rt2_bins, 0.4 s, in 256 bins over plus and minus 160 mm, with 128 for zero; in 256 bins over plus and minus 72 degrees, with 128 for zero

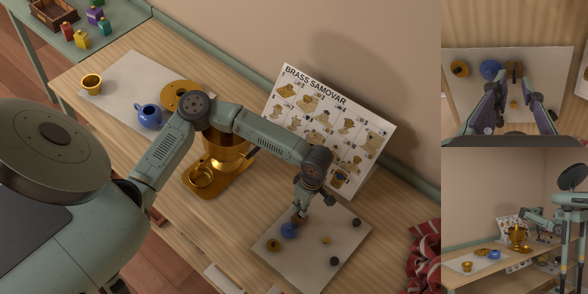R 667 -285 102, 0 1 -100, 100 -3 0, 24. Base. Camera 30 -544 1311, 42 40 -81, 68 -73 -1

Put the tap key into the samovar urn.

0 128 128 121 127 129 129 211 128 128 128
